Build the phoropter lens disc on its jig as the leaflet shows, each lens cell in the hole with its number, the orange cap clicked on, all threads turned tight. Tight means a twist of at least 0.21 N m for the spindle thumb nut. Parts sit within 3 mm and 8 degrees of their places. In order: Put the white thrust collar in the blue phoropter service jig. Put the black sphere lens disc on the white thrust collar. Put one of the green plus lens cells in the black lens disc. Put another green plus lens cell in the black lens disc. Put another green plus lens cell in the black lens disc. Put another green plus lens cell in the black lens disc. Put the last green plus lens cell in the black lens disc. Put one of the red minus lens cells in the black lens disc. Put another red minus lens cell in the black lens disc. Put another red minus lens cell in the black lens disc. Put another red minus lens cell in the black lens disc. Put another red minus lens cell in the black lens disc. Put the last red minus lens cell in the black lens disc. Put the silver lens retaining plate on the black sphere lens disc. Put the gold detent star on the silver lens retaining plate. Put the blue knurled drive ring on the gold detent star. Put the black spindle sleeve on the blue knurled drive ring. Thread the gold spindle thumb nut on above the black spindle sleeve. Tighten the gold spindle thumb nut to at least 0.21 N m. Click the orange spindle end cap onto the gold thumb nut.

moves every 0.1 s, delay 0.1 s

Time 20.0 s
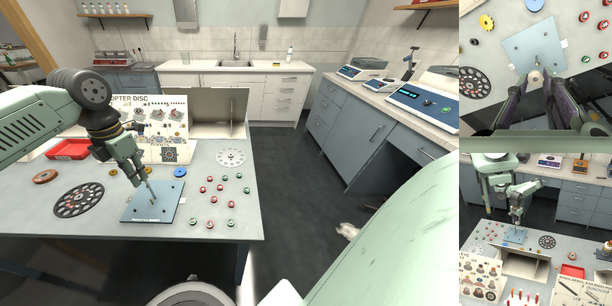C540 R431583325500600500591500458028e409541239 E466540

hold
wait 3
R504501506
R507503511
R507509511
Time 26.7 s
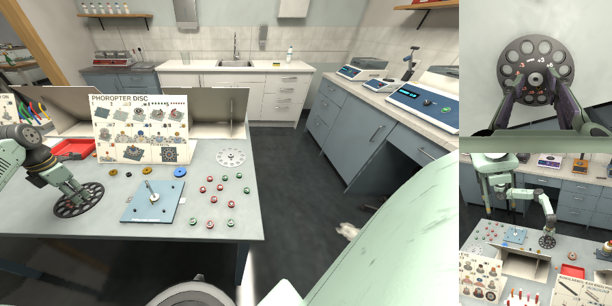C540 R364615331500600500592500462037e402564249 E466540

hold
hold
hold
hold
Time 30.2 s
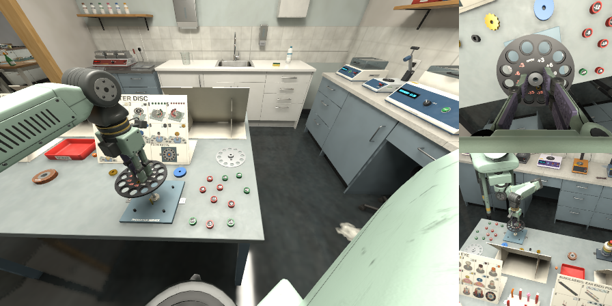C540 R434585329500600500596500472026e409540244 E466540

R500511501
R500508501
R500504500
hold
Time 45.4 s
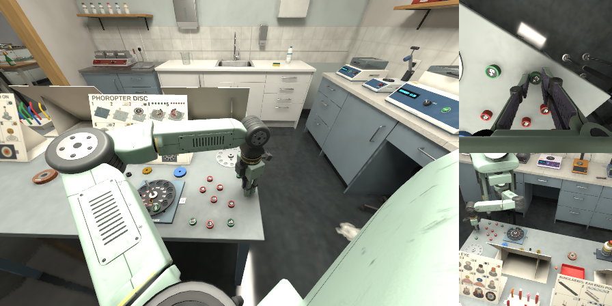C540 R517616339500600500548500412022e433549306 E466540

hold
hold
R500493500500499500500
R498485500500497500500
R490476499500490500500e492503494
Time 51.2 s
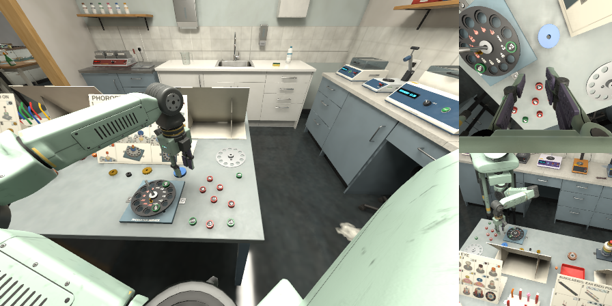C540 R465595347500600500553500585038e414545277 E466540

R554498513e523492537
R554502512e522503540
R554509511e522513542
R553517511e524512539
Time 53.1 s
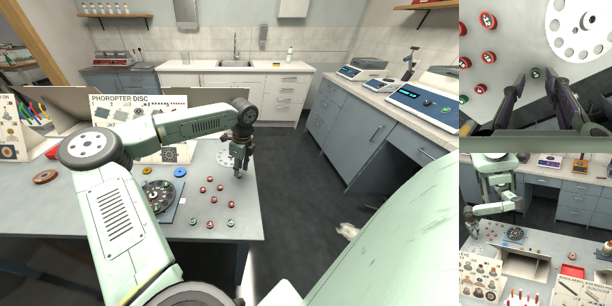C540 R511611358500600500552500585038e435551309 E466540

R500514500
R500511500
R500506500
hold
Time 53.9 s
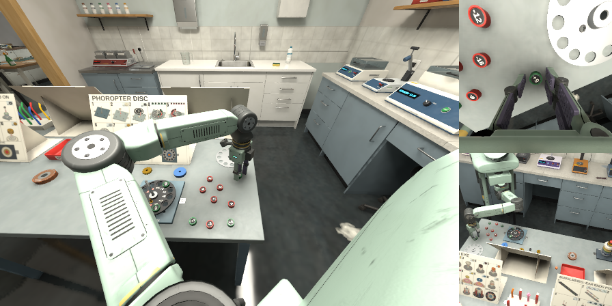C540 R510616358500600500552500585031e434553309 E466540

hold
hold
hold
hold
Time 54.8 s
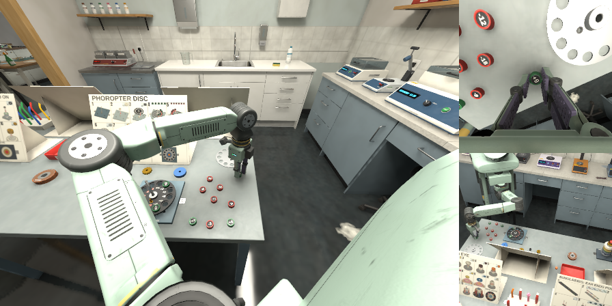C540 R509611357500600500555500584022e432550306 E466540

R466467483500516500500e475496472
R462471481500519500500
R461476480499521500500
R459478480499522500500
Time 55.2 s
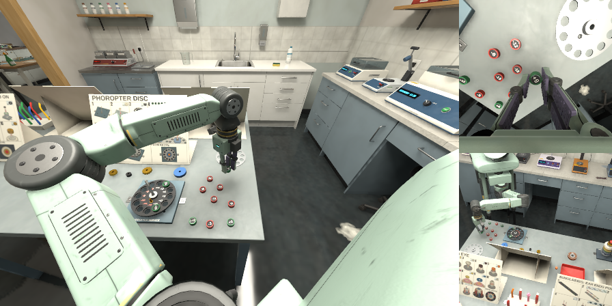C540 R494597349500600501574499568022e421549293 E466540

R458482480499522501500
R456486481499523501500e479503465
R455492481499523501500e480502461
R454498481499522500500e482499456
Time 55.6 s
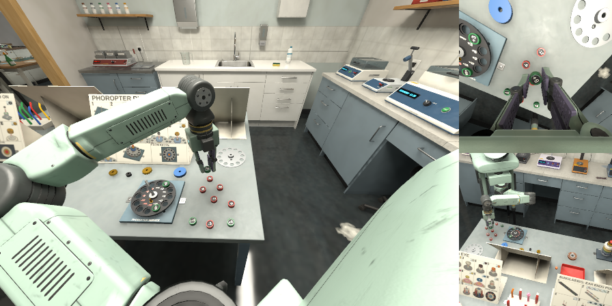C540 R476590341500600501592500539022e412551277 E466540

R454505481500521500500e484502455
R455510481500520501500e486504455
R457516482500517501500e489505457
R463520484499514500500e491510465
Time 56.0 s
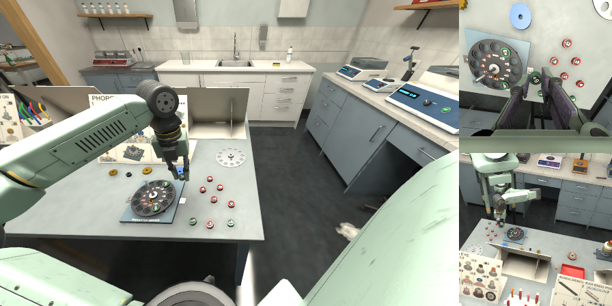C540 R456593333500600501600500510022e405552258 E466540

R476520489499510500500e493514479
R489516495500506500500e496512491
R497508499500502501500e498506498
Re499503500
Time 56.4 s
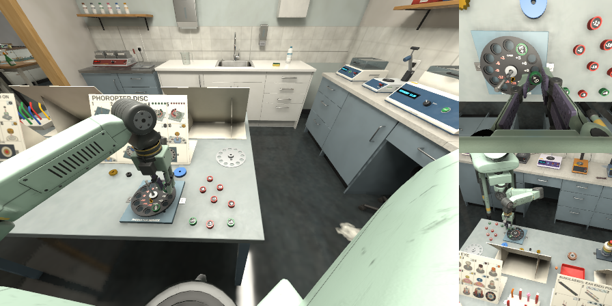C540 R448600329501600500600499497022e403557252 E466540

R500501500
hold
R501500500
hold
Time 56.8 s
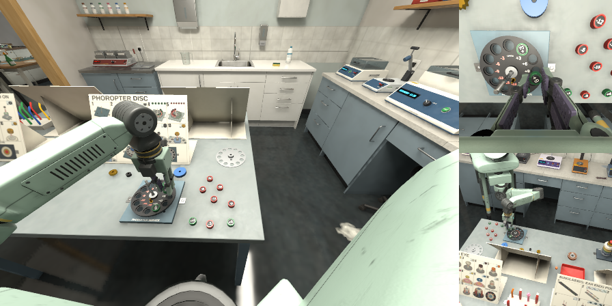C540 R447601329500600500600500497022e403557252 E466540

hold
hold
R500507500
R501514500
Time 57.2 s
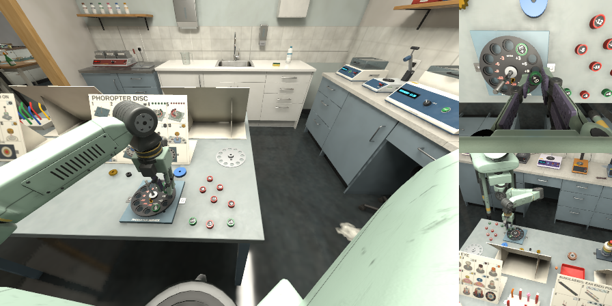C540 R448602329500600500600500497022e403558252 E466540

R501518500
R500518500
R500514500
R500508500
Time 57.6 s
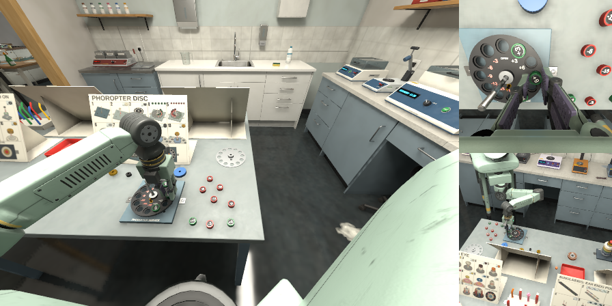C540 R448609329500600500600500497022e402561252 E466540

R500504500
hold
hold
R500502500500500500510
R500502500500500500508
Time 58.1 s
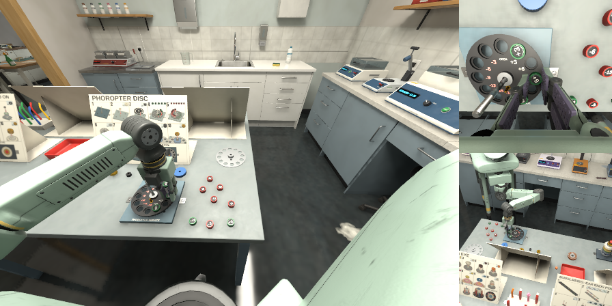C540 R448610329500600500600500498022e402562252 E466540

hold
R500500500
R500497500500500500507
R500491500
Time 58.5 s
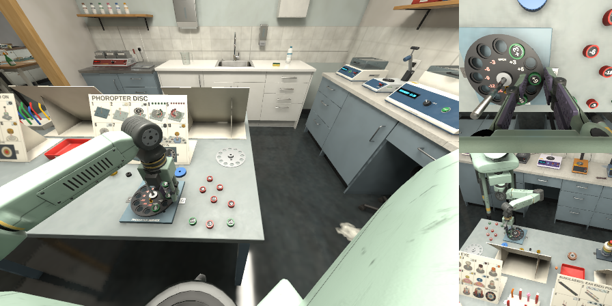C540 R448610329500600500600500498031e402561252 E466540

R500482500500498500500
R501474501500494500500
R504470503500488500500
R509470506500481500500
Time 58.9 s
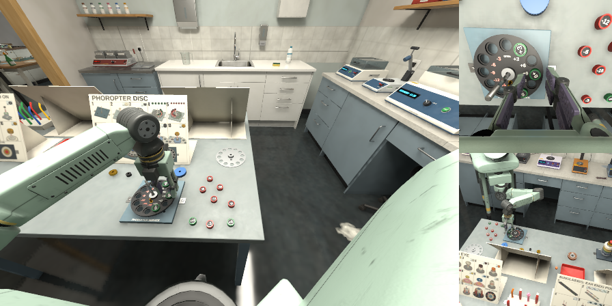C540 R448601329500600500600500504038e404555252 E466540

R513473509500478500500
R514476511500479500500
R512480510500483500500
R509486508500489500500
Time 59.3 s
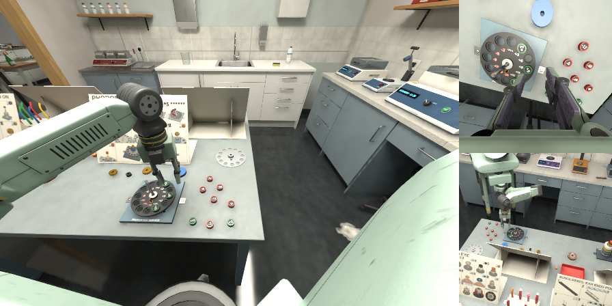C540 R454590333500600500594500534038e408545257 E466540

R505493505500495500500
R502498502
hold
hold
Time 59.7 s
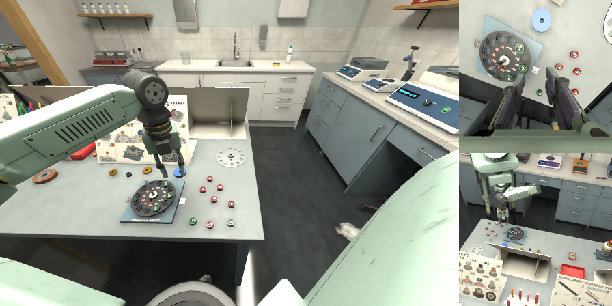C540 R455587335500600500592500540038e409543259 E466540

R500500500
hold
B495496506
B485488518
B474478530
B466470540
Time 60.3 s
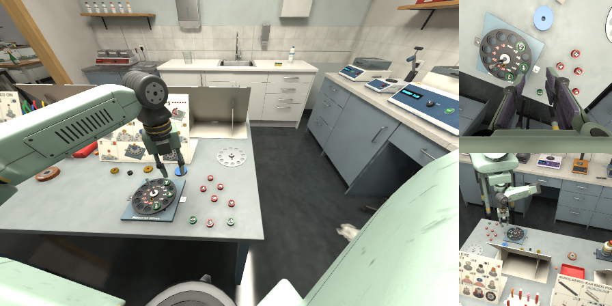C541 R456587335500600500592500540038e411543256 E466540

B460464548
B457461552
B456461553
B458463550
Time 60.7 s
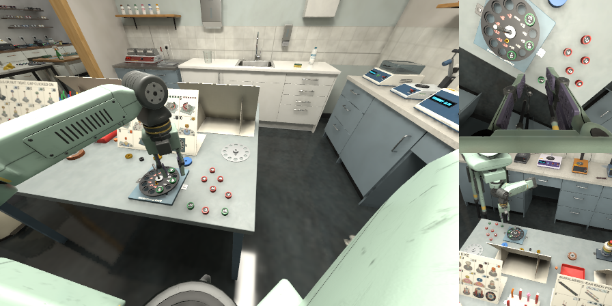C540 R456587335500600500592500540038e411543256 E466540

B464468544
B471474536
B479481526
B489491513
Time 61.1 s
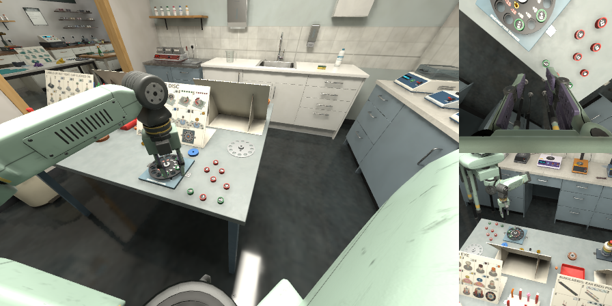C540 R455587335500600500592500540038e410543258 E466540

hold
hold
hold
hold
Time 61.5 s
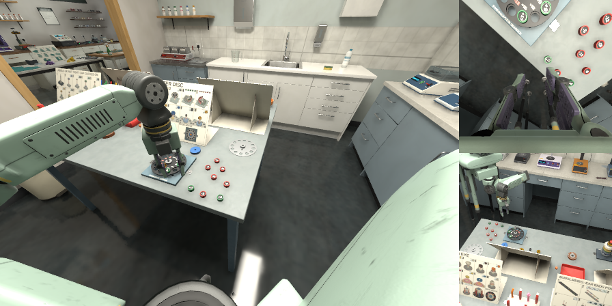C540 R456587335500600500592500540038e409543259 E466540

hold
hold
R502504502500498500500
R505510504500495500500
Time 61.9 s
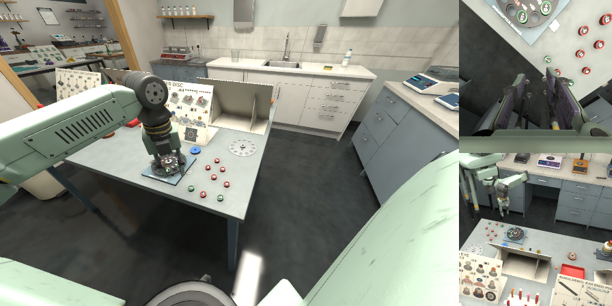C540 R456587335500600500591500541038e409543259 E466540

R508518508500489500500
R511524510500482500500
R512528511500477500500e499512517
R511528510500476500500e497517517
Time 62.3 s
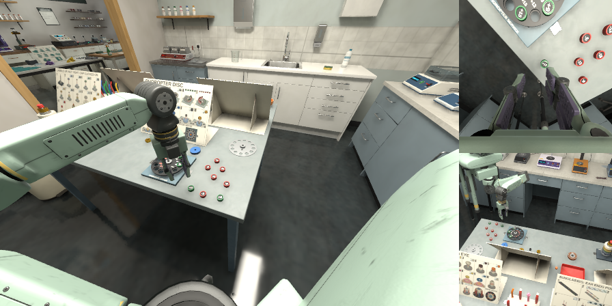C540 R459596338499600500581501558038e410544264 E466540

R509530507500478499500e498513512
R506527505501482500500e500506507
R504520502501487500500
R501512501500493500500
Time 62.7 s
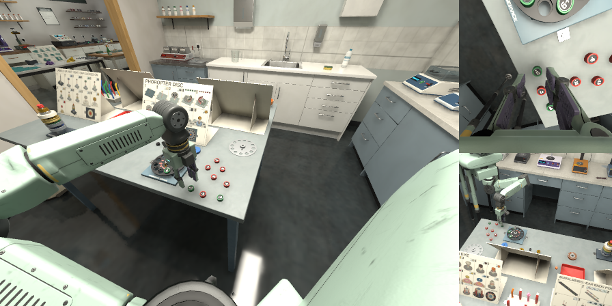C540 R463608341500600500560500580038e409548269 E466540

R500506500
hold
hold
hold
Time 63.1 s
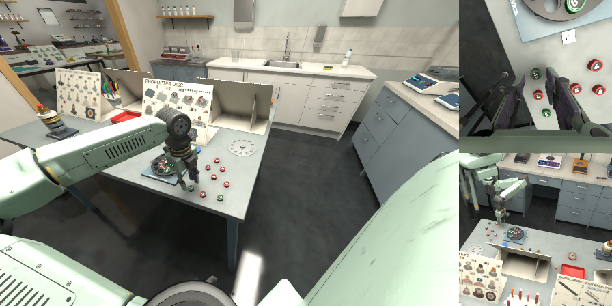C540 R463610341500600499557501582038e409549269 E466540

R500500500
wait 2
R501506500
R501512500501500500500
R501514500
R500511500
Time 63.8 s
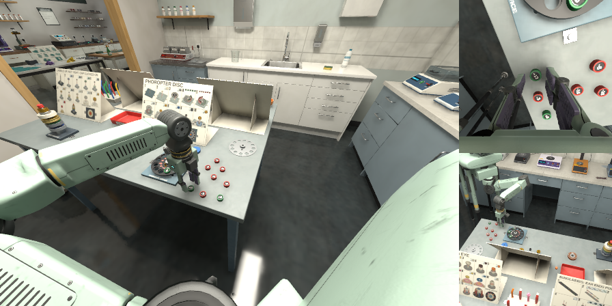C540 R463613341500600500557500582038e409550269 E466540

R500507499
hold
R500500500
R500500500500500500462
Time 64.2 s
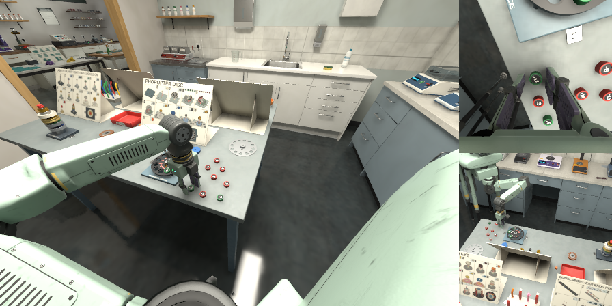C540 R463616341500600500557500582038e409551269 E466540

hold
hold
hold
hold
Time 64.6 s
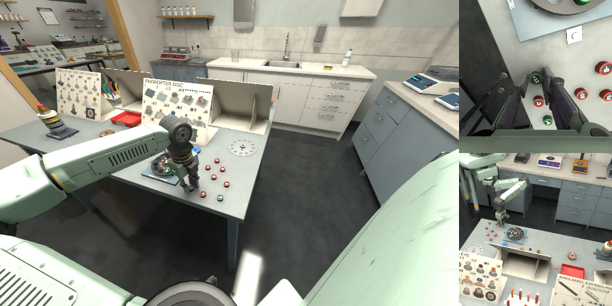C540 R463616341500600500557500582023e409551269 E466540

hold
hold
hold
R500493501500502500500
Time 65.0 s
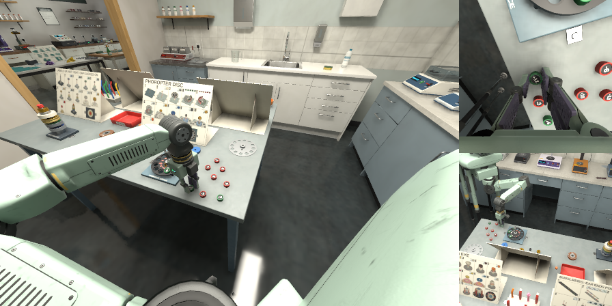C540 R463616341500600500557500582022e409551269 E466540

R499486501500505500500
R497479503500514500500
R495475506500524500500
R492475509500530500500
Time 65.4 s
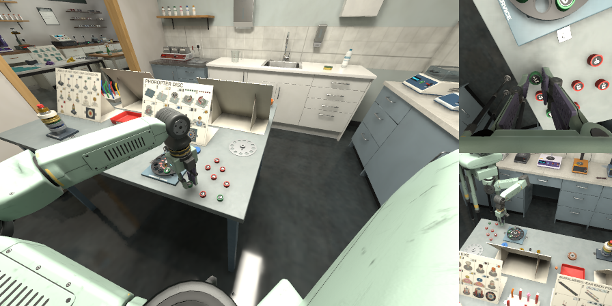C540 R462607342500600501573500569022e409549269 E466540

R490478510499533500500
R489481511499534500500
R488483513500536500500
R487485513501536501500
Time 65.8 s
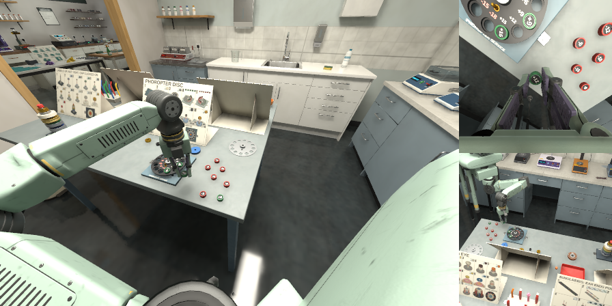C540 R457599347501600500597499525022e409551272 E466540

R486486514501537501500
R485489515500536500500e503501509
R484492516500536500500e504496507
R483498517500536501500e503500508
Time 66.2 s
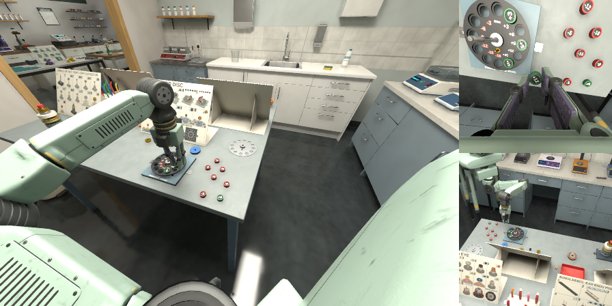C540 R451594354501600500596499471022e410552275 E466540

R482503517501535501500
R484511516501531500500e500509507
R488515513500526500500e502501505
R492515509500519501500e501499501
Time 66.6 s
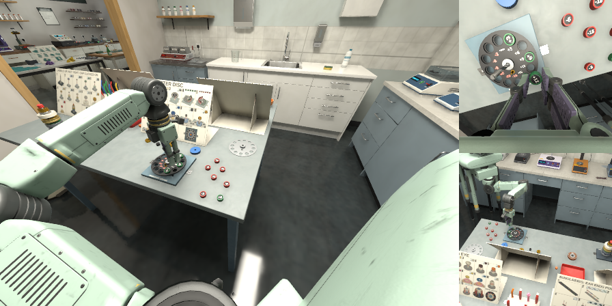C540 R444598360501600499572499431022e411555279 E466540

R497511504501511500500e499502499
R499506501501505500500
hold
hold
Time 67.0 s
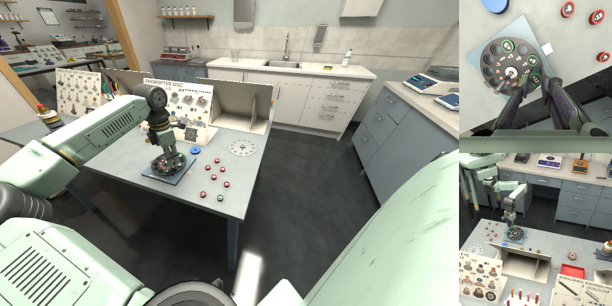C540 R443601361500600500565500424022e411555278 E466540

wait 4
R500507499
R500515499
R500519499
R500518500
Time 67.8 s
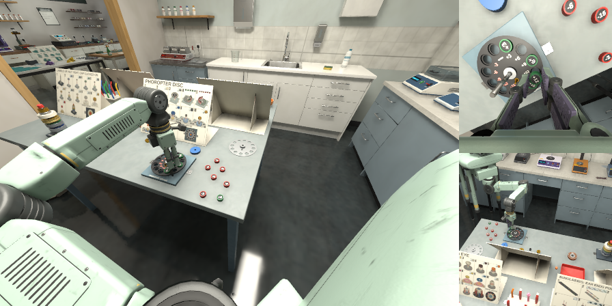C540 R443605361500600500565500424022e410557278 E466540

R500514500
R500510500
hold
hold
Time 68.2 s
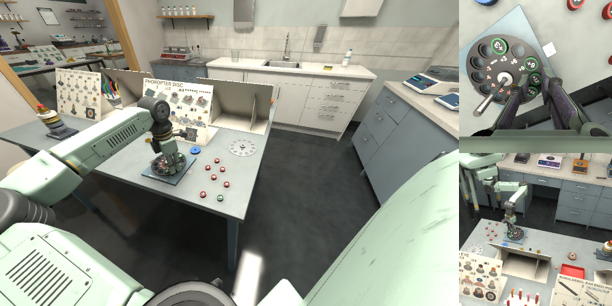C540 R443610361500600500565500424022e409560278 E466540

R500501500500500500510
R500501500500500500508
hold
hold
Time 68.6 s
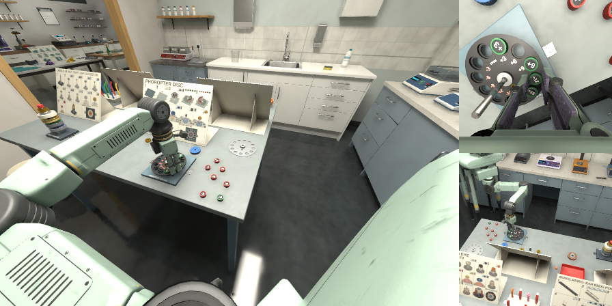C540 R443610361500600500565500424028e409560278 E466540

R500500500500500500508
R500493500
R501485500
R505478497
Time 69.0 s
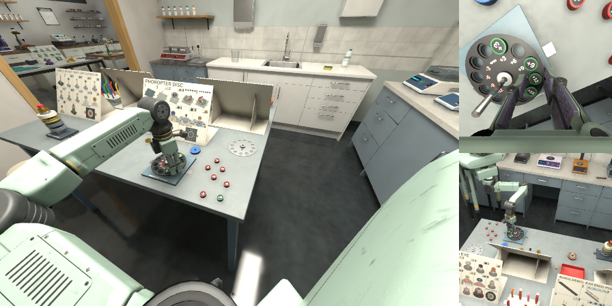C540 R443608361500600500565500424038e410558278 E466540

R512476492
R525479484
R537485476
R543491472
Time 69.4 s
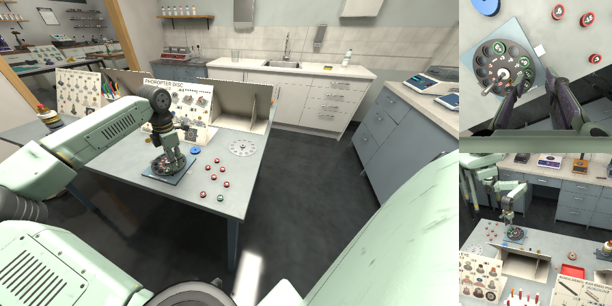C540 R451599356500600501565500424038e411552276 E466540

R545495471
R546498470
R548499469
R547505471
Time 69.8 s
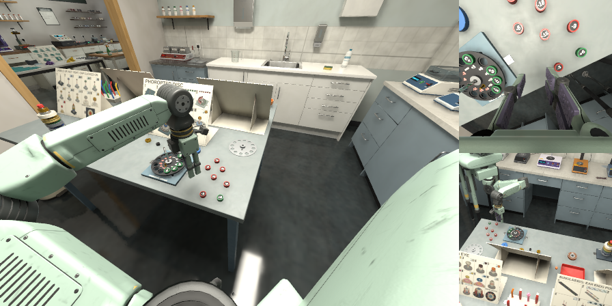C540 R471597343499600501565501424038e412548276 E466540

R545513474
R538522478
R531528481
R519526489
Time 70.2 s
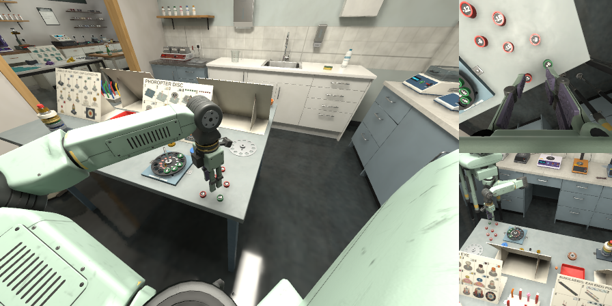C540 R488603333499600501565501424038e415547281 E466540

R508518496
R502509499
hold
hold
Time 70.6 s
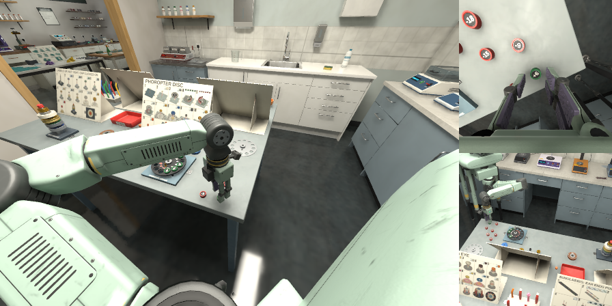C540 R492610331500600500565500424038e415549283 E466540

hold
hold
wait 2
R500506500
R500512500
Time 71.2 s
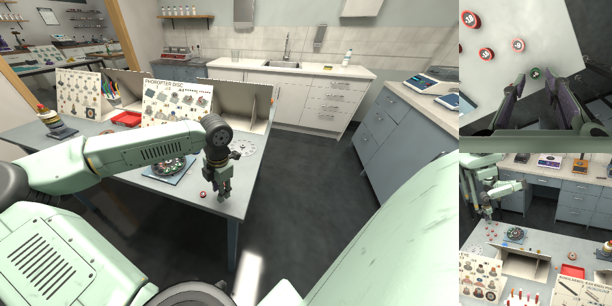C540 R492611331500600500565500424038e415549283 E466540

R500514500
R500512500
R500507500
hold
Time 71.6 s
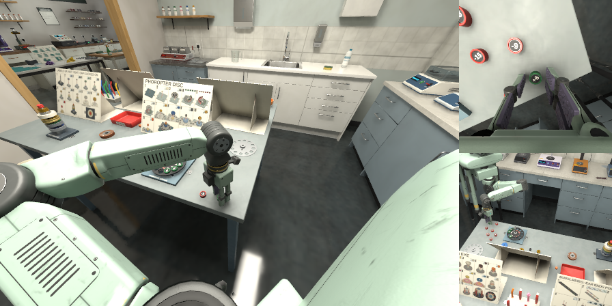C540 R492616331500600500565500424038e415551284 E466540

hold
R500499500500500500462
hold
hold
hold
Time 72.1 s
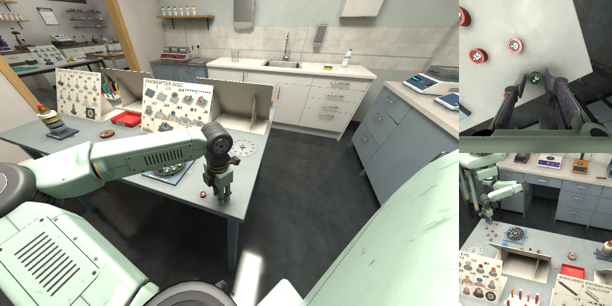C540 R492616331500600500565500424029e415551284 E466540

hold
hold
hold
hold
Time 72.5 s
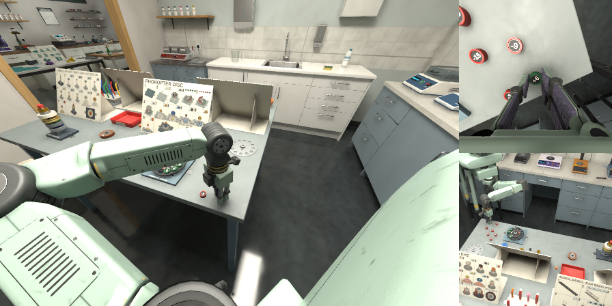C540 R492616331500600500565500424022e415551284 E466540

R499493501500499500500
R498485502500498500500
R490475507500493500500e499493493
R482469513500488500500
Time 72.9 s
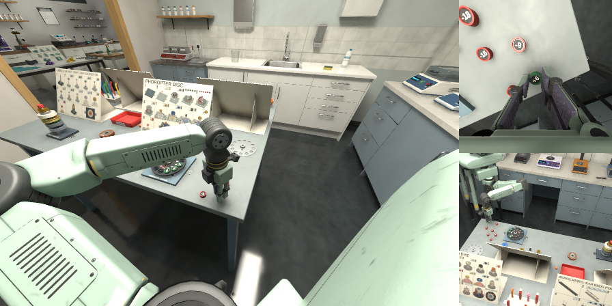C540 R490610332500600501568500427022e414549282 E466540

R475469518499484500500
R472472522499481500500
R471478526500479500500
R471483528501479501500e501500501
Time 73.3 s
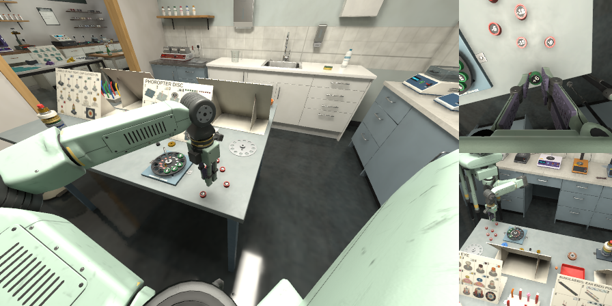C540 R478597341501600500586499448022e415544278 E466540

R471490530501479501500e499511508
R471497532500478501500
R471501533500477501500
R471501533501477501500
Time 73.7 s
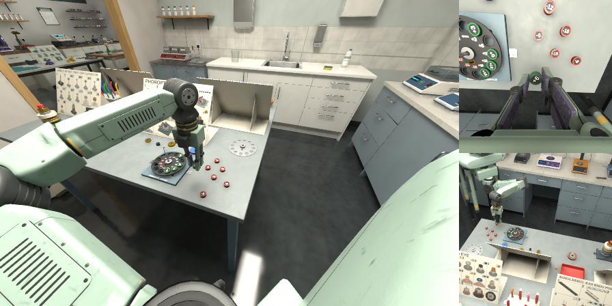C540 R466595355500600499598499479022e415546281 E466540

R470503534501479500500
R469505534501481500500
R471508532501483501500
R474510528501486501500
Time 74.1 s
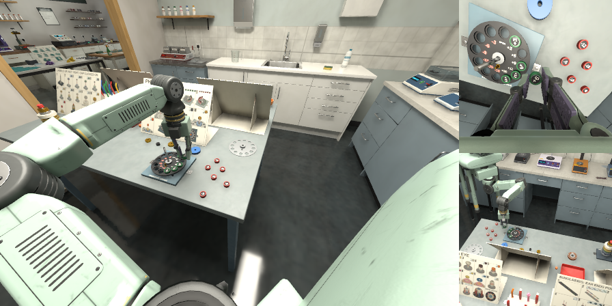C540 R453597369501600499600499508022e418547286 E466540

R483511520501491501500
R491511511501495501500
R497507504
hold
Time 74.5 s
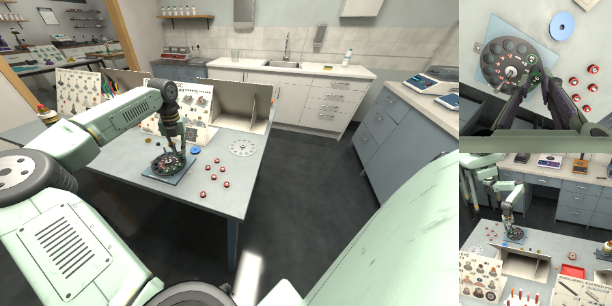C540 R448601374500600500598500518022e419549289 E466540

R500500500500500500500
hold
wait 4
R501507500
R501515500
